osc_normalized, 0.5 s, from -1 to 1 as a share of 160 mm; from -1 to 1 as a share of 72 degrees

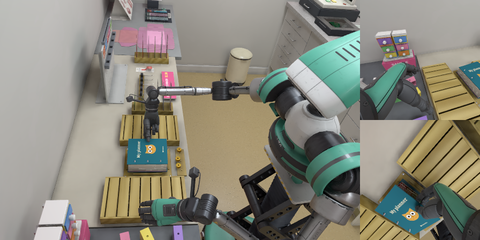R 551 -309 49, 5 85 -53, 1 -53 -85, 0, tips 15 40 124, 24 55 125, 5 54 126, -10 43 56, -22 41 51. L 547 115 170, 0 -56 -83, -100 0 -1, 96, tips 15 12 123, 21 -106 124, 4 -106 125, -13 -107 122, -28 -104 102. Base. Camera 640 632 1001, -18 -73 -65, -98 16 9

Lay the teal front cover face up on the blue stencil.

[0.020, 0.005, 0.003, 0.000, 0.000, 0.000, 1.00, 0.000, 0.000, 0.000, 0.003, -0.011, -0.007, 0.000, 0.000, 0.000, 0.000, 0.000, 0.000, 0.000, 0.000, 0.000, 0.000, 0.000, 0.000, 0.000, 0.000, 0.000, -1.00, 0.000, 0.000, 0.000, 0.000, 0.000, 0.000, 0.000, 0.000, 0.000, 0.000, 0.000, 0.000, 0.000, 0.000, 0.000, 0.000, 0.000, 0.000]
